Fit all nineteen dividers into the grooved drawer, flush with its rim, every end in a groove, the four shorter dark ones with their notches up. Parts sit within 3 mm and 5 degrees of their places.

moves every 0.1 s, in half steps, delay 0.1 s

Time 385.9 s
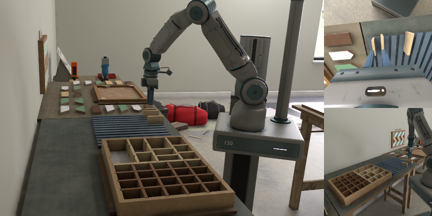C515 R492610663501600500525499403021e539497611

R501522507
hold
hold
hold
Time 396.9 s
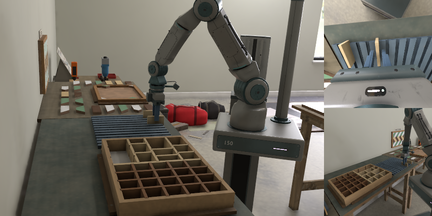C515 R500621636500600500526500403022e544494601

R500506500
hold
hold
R500500500500500500478
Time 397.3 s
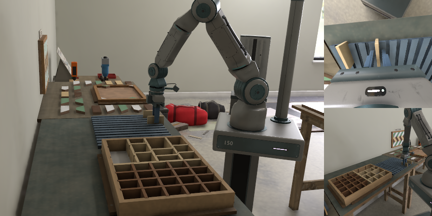C515 R500622635500600500526500403022e542495601

hold
hold
hold
R500496500
R500480500
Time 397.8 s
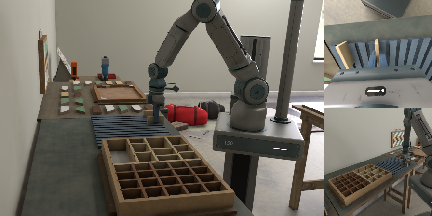C515 R500623635500600500526500403008e542495601

R500460500
R501434498
R499420493
R493428464
